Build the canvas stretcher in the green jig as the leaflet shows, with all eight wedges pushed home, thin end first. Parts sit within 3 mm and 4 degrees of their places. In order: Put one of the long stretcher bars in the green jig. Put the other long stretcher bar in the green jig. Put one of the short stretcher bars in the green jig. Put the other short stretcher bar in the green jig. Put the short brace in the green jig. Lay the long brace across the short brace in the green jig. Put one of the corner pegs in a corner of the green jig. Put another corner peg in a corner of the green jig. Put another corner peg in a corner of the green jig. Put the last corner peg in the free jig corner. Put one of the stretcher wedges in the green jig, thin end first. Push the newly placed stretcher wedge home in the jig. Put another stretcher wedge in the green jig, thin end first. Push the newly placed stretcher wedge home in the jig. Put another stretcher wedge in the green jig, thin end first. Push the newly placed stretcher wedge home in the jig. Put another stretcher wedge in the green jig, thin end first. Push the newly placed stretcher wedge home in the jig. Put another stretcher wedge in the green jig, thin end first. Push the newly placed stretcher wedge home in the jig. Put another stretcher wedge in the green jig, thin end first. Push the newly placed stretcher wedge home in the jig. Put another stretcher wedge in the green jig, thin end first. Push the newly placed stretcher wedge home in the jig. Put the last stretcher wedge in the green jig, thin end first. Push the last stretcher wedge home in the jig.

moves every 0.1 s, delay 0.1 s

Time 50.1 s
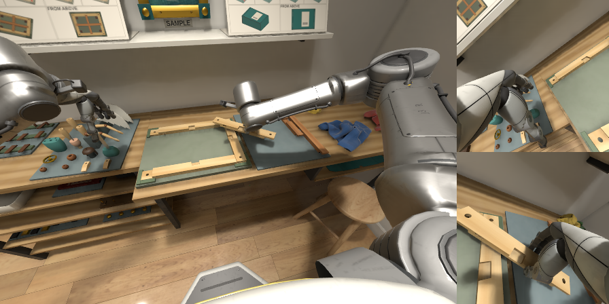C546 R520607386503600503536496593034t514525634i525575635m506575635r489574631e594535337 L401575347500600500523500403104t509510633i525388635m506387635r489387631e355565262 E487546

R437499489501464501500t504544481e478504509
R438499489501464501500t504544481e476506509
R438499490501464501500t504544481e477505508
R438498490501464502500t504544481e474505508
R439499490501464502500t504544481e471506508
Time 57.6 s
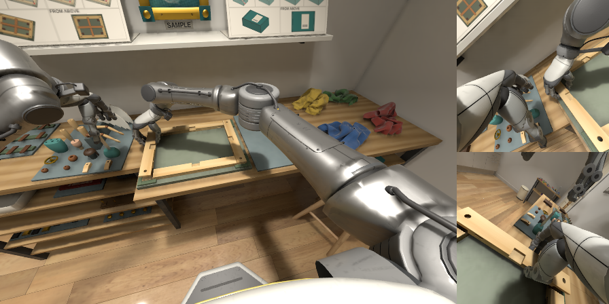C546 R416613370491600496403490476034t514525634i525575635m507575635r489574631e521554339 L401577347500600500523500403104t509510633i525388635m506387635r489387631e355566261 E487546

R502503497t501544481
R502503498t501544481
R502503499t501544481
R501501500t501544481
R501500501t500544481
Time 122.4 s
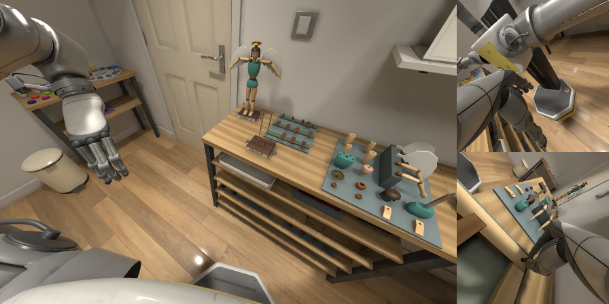C546 R696611309516594531413498549000t517540634i518561635m507549568r488546560e656544221 L422572304500600500442500581104t509510633i525388635m506387635r489387631e351546271 E509546

E351500
E358500
E378500
E410500
E447500
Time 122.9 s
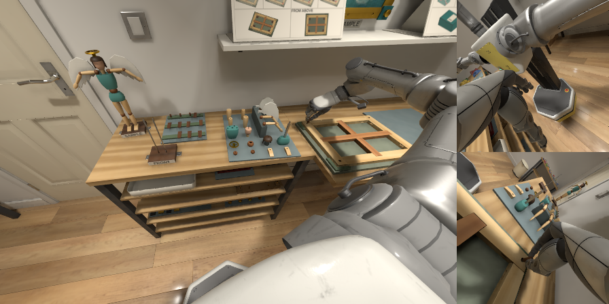C546 R593611418491594534402498479000t517540634i518561635m507549568r488546560e621544326 L391572233500600500402500522104t509510633i525388635m506387635r489387631e360547161 E468546

hold
hold
Rt503509498
Rt503509498
Rt503509497
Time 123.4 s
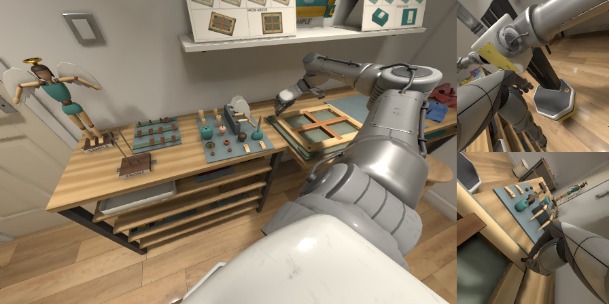C546 R568611428487594532406498466000t517540634i518561635m507549568r488546560e607544341 L391572218500600500400500509104t509510633i525388635m506387635r489387631e370547143 E460546

Rt503509497
Rt503509497
R501500498502500502500t503509497
R501502498503500503500t503509497
Rt503509497e500497500
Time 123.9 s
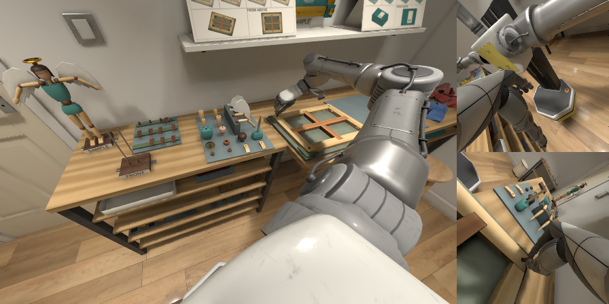C546 R568611428486593534406498466000t517540634i518561635m507549568r488546560e607544340 L391572218500600500400500509104t509510633i525388635m506387635r489387631e370547143 E460546

R500501499501500501500t503509498
R500501499t503509498
R500503498t504509497
R500502499t504509497
R500502499t504509497
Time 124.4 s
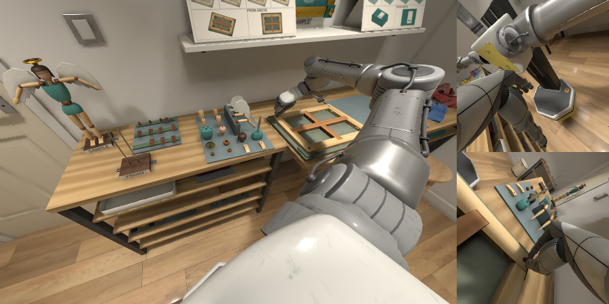C546 R568613428484592535406497466000t517540634i518561635m507549568r488546560e608543340 L391573218500600500400500509104t509510633i525388635m506387635r489387631e370547143 E460546

R500502499t504509497
R501502498t504509497
Rt504509497
R500499499t504509498
Rt504509498
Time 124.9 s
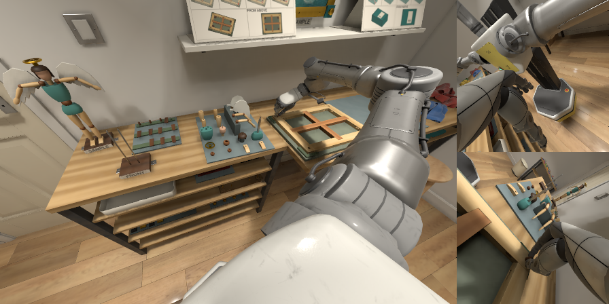C546 R568614428484592535406497466000t517540634i518561635m507549568r488546560e608544340 L391573218500600500400500509104t509510633i525388635m506387635r489387631e370547143 E460546

Rt504509497
Rt504509497
Rt504509497
R500498498t504509497
R499498498t504509497
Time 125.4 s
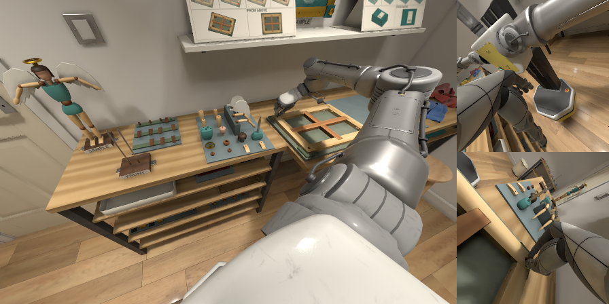C546 R568614428484592535406497466000t517540634i518561635m507549568r488546560e607544340 L391573218500600500400500509104t509510633i525388635m506387635r489387631e370547143 E460546

Rt504509497
Rt504509497
Rt504509498
Rt504508498
Rt502504499i500496499
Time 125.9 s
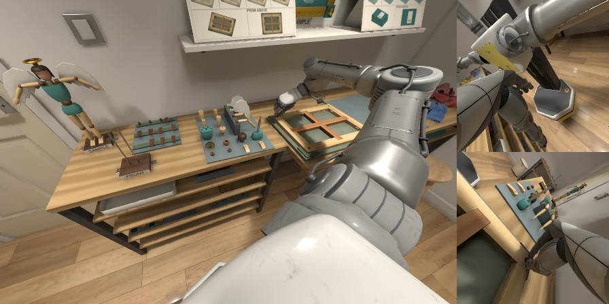C546 R567614428484592535406497466000t517540634i518561635m507549568r488546560e608544340 L391573218500600500400500509104t509510633i525388635m506387635r489387631e370547143 E460546

Rt500500499i500501500
hold
Rt500499500
Ri500501500
Rt500498500
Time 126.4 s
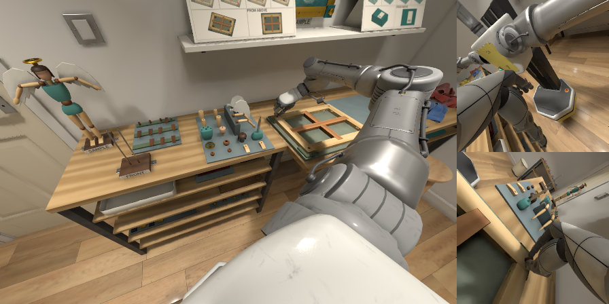C546 R567614428484592535406497466001t517538634i518563636m507549568r488546560e608544340 L391573218500600500400500509104t509510633i525388635m506387635r489387631e370547143 E460546

Rt500497500i500503500
Rm500500501r500499501
Ri499503500m500498504r500498505
Rt500499500m500497506r500499507
R500496499t500499500i499501500m500500505r501500507
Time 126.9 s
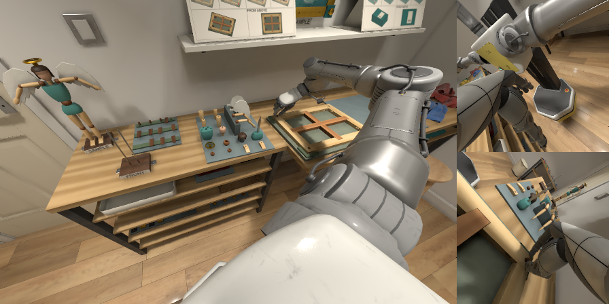C546 R567614428484592535406497466005t516535634i518567636m507547571r489545563e608544340 L391573218500600500400500509104t509510633i525388635m506387635r489387631e370547143 E460546

R500492499m500500504r501499506
R500490498
R500489498m500500502r500499502
R500491499m500500502r500500501
Rm500500502
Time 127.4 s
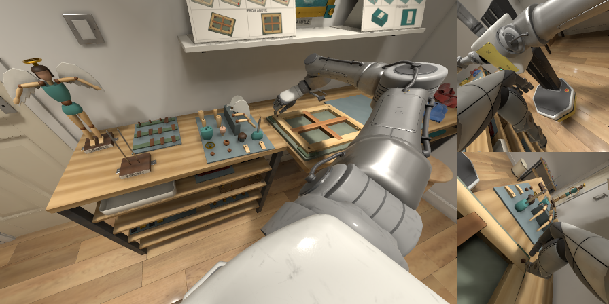C546 R567611428484592535406497466006t516535634i517567636m507547576r489543571e608542340 L391573218500600500400500509104t509510633i525388635m506387635r489387631e370547143 E460546

R500498499m500500502
Rm500500502
Rm500500502
R500492498m500500502
R500482498500501500500
R501469497500502500500
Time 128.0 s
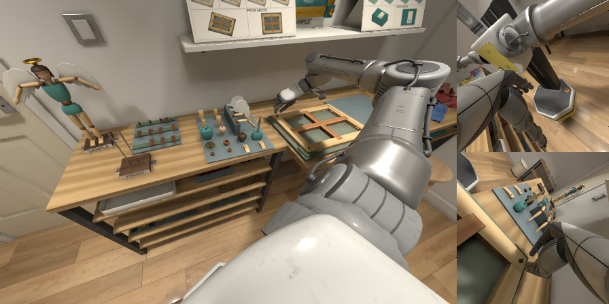C546 R567608428484592535406497467006t516535634i517567636m507547580r489544571e608541339 L391573218500600500400500509104t509510633i525388635m506387635r489387631e370547143 E460546

R501458495500502500500
R500447493500503500500
R498439492500504500500
R483448488500504500500
R462466482500504499500
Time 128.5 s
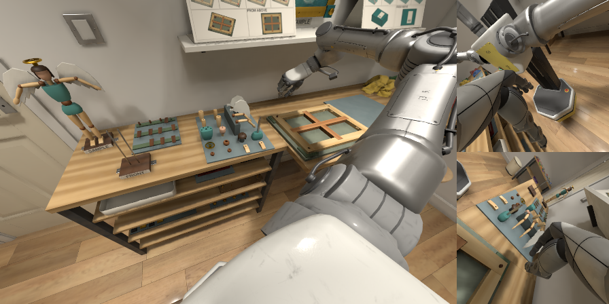C546 R567584426487592536404497472006t516535634i517567636m507547580r489544571e608527334 L391573218500600500400500509104t509510633i525388635m506387635r489387631e370547143 E460546

R446484478500504499500
R440493477500504500500
R438498477500504501500
R439500477500504501500
R438501477500504501500
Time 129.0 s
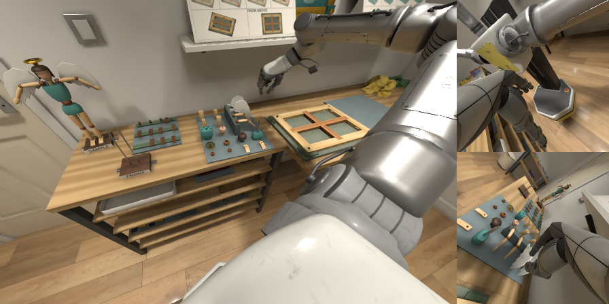C546 R539578415491593536402499480006t516535634i517567636m507547580r489544571e607515330 L391573218500600500400500509104t509510633i525388635m506387635r489387631e370547143 E460546

R438500477500503501500
R438500477501503501500e501553525
R438499478501504501500e492559531
R437498478501504501500e481555534
R437499477501504501500e469547536
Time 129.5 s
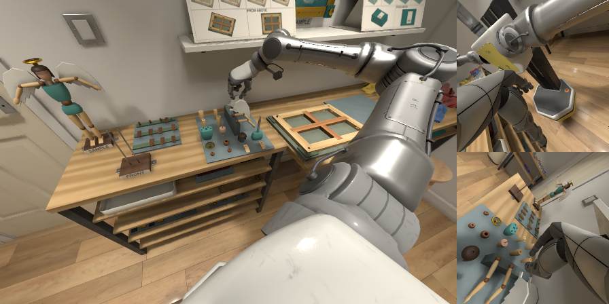C546 R506578403494593537401499487006t516535634i517567636m507547580r489544571e606534339 L391573218500600500400500509104t509510633i525388635m506387635r489387631e370547143 E460546

R437499477500504501500e461538535
R438499477500504501500e455535534
R439499477500504501500
R439499478501504500500
R439499478501503500500
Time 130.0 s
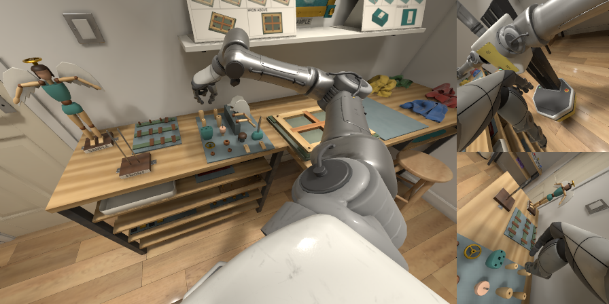C546 R474577392497593537400499494006t516535634i517567636m507547580r489544571e585554357 L391572218500600500400500509104t509510633i525388635m506387635r489387631e370546143 E460546

R439499477500503501500
R440499477500504501500
R440499477500504500500
R439500480501504500500
R439503485501504500500
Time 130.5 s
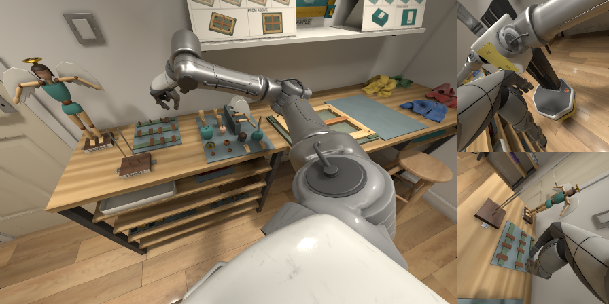C546 R442577380500593537400500501006t516535634i517567636m507547580r489544571e552562367 L391572218500600500400500509104t509510633i525388635m506387635r489387631e370546143 E460546

R448512502500504500500
R461523526500504501500
R474531545500504501500
R481534553500504501500
R484534555501505501500
